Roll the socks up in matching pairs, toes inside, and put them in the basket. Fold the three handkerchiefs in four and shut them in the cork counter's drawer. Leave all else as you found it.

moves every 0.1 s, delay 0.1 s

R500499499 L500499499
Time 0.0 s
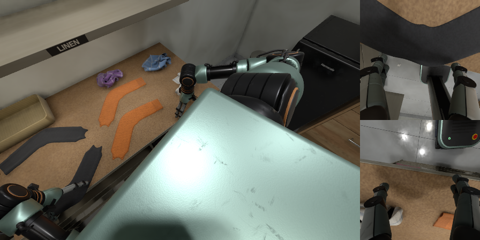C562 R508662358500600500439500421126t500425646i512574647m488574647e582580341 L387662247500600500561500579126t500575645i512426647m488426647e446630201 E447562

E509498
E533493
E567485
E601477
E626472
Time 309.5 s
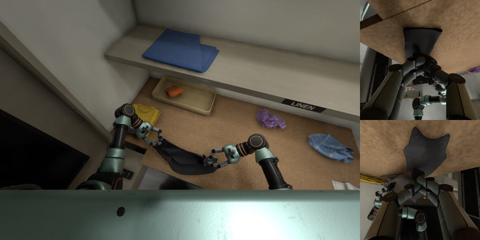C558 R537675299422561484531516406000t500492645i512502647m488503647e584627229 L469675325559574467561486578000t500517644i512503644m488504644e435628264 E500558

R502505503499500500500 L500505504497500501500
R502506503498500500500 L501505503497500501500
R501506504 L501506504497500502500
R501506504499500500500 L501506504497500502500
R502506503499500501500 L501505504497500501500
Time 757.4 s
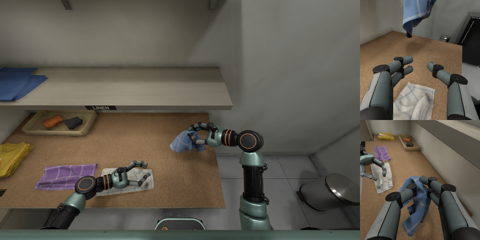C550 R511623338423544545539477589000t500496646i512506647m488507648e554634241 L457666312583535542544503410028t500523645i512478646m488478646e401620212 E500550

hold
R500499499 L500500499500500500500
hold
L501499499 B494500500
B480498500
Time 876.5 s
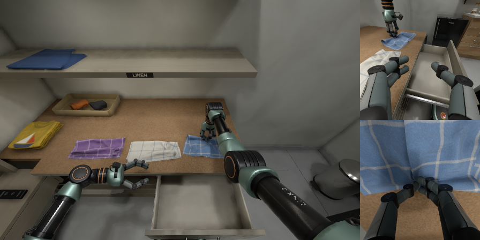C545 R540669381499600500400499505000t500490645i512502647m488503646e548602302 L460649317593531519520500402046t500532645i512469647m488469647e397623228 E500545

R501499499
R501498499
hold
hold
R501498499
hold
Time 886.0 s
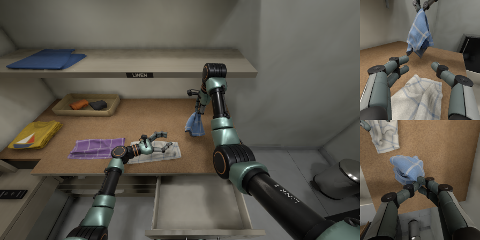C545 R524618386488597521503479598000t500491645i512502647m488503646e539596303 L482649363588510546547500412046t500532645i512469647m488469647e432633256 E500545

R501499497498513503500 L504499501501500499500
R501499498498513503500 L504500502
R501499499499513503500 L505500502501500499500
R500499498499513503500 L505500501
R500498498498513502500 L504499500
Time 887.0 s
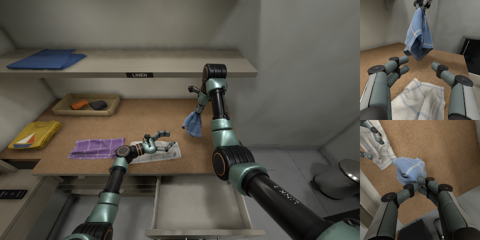C545 R524618385488597521539485591000t500491645i512501647m488503646e539597302 L485649365588508547547500412046t500532645i512469647m488469647e435633258 E500545

hold
hold
hold
hold
hold
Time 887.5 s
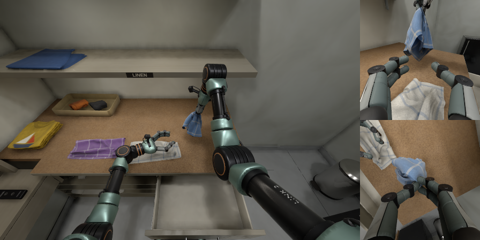C545 R524618385488597521539485591000t500491645i512501647m488503646e539597302 L485649365588508546547500412046t500532645i512469647m488469647e435633258 E500545

hold
hold
hold
hold
hold
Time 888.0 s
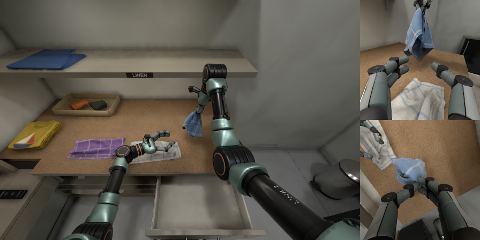C545 R524618385488597521539485591000t500491645i512501647m488503646e539597302 L485649365588508546547500412046t500532645i512469647m488469647e435633258 E500545

hold
hold
hold
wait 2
B495495500
B487487500
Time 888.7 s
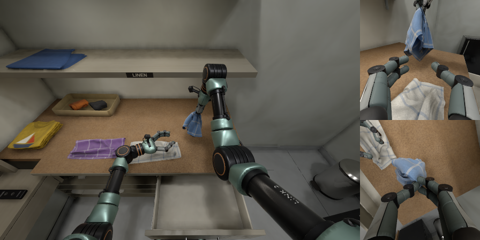C545 R524618385488597521539485591000t500491645i512501647m488503646e539597302 L485649365588508546547500412046t500532645i512469647m488469647e435633258 E500545

B478477500
L504496495501500500500 B470469500
B462461500
B458457501
B454453501
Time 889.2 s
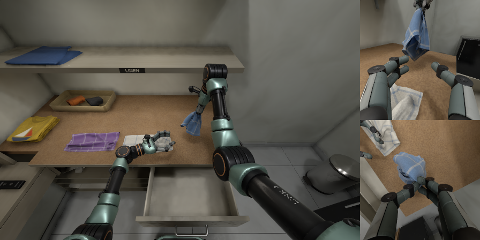C545 R524618385488597521539485591000t500491645i512501647m488503646e539598302 L486649364588507546546500411046t500532645i512469647m488469647e435633257 E500545

B455454500
B456456500
B459459500
B464464500
B470470500
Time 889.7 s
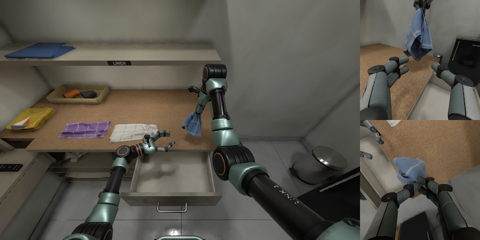C545 R523618386487597521539485591000t500491645i512501647m488503646e538597303 L485649365588507547547500412046t500532645i512469647m488469647e434633259 E500545

B478477501
B488487501
hold
hold
hold
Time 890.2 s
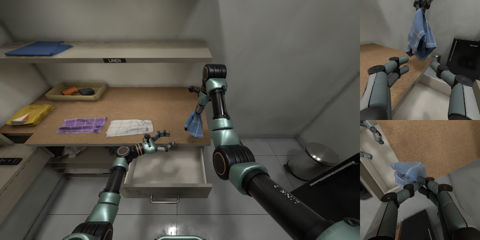C545 R523618386487597521539485591000t500491645i512501647m488503646e538597303 L485649365588507547547500412046t500532645i512469647m488469647e434633259 E500545

hold
hold
hold
hold
hold
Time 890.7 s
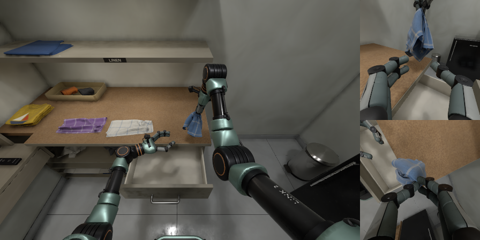C545 R524618385487597521539485591000t500491645i512501647m488503646e538597303 L485649365588507546547500412046t500532645i512469647m488469647e434633259 E500545

hold
hold
hold
hold
hold
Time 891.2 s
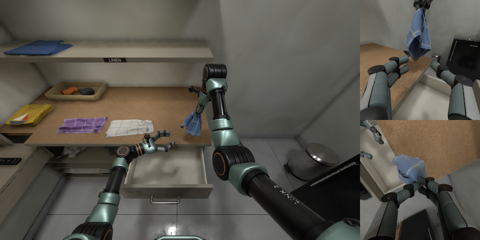C545 R524618385488597521539485591000t500491645i512501647m488503646e539597302 L485649365588507546547500412046t500532645i512469647m488469647e434633258 E500545

hold
hold
hold
hold
hold
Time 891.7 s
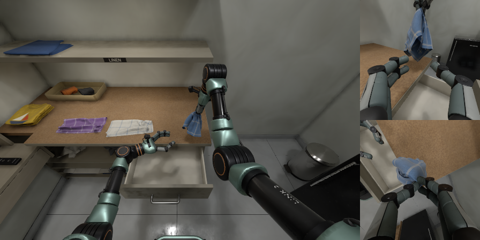C545 R524618385488597521539485591000t500491645i512501647m488503646e539597302 L485649365588507546547500412046t500532645i512469647m488469647e434633258 E500545

hold
hold
hold
hold
hold
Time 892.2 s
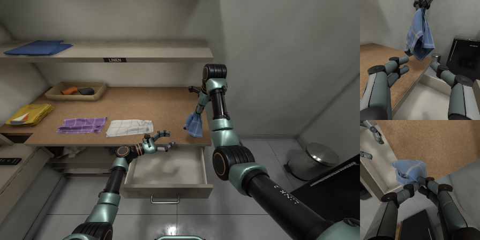C545 R524618385488597521539485591000t500491645i512501647m488503646e539597302 L485649365588507546547500412046t500532645i512469647m488469647e434633258 E500545

hold
hold
hold
hold
hold
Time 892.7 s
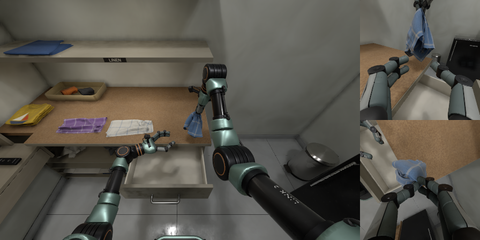C545 R524618385488597521539485591000t500491645i512501647m488503646e539597302 L485649365588507546547500412046t500532645i512469647m488469647e434633258 E500545

hold
hold
hold
hold
hold
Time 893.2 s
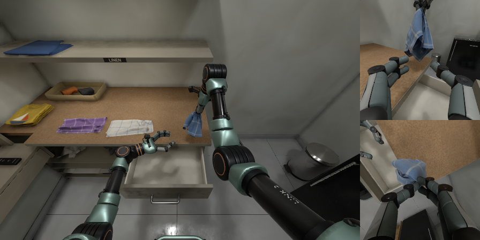C545 R524618385488597521539485591000t500491645i512501647m488503646e539597302 L485649365588507546547500412046t500532645i512469647m488469647e434633258 E500545

hold
hold
hold
hold
hold
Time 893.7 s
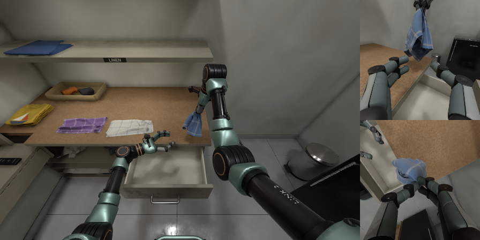C545 R524618385488597521539485591000t500491645i512501647m488503646e539597302 L485649365588507546547500412046t500532645i512469647m488469647e434633258 E500545

hold
hold
hold
hold
hold
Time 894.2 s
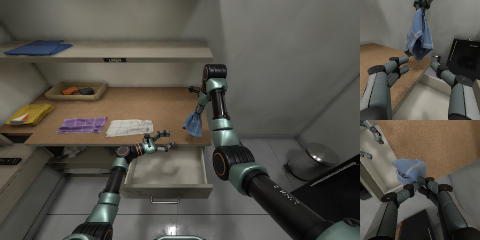C545 R524618385488597521539485591000t500491645i512501647m488503646e539597302 L485649365588507546547500412046t500532645i512469647m488469647e434633258 E500545

hold
R500499498499505502500 L500499498494500497500t500505500i500495500m500495500
R500499498498509503500 L500499498487499493500
R500499498498511503500 L500500498484499491500
R500499498498511503500 L501500498484499491500
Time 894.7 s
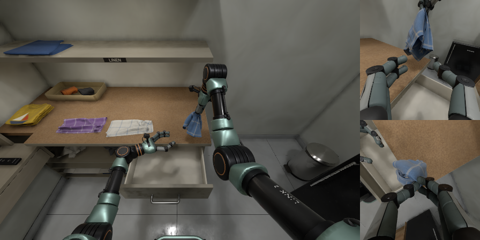C545 R523618385487597520546488588000t500491645i512501647m488503646e539597303 L485649364588507546547487413053t500536645i512466647m488466647e434633258 E500545

R500499497497511504500 L500500498484499491500
R500500497497511504500 L500500498483499491500m500499500
R501499498497511504500 L500500498484500491500
R500499498498511504500 L501499498484500492500
R500499498498512503500 L500499498484499492500
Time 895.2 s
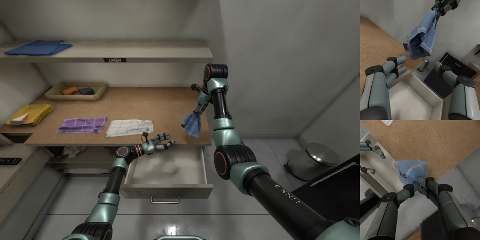C545 R523618384484597518565497576000t500491645i512501647m488503646e540597303 L485650364589506545542451424055t500537645i512465647m488464647e434633258 E500545

R500500497497512503500 L500499497484499491500
R500499497497511504500 L500500497484499491500
R500499497498511504500 L501500498484499491500
R500499497498511503500 L501500498484499491500
R500499498497511503500 L500499497484499491500
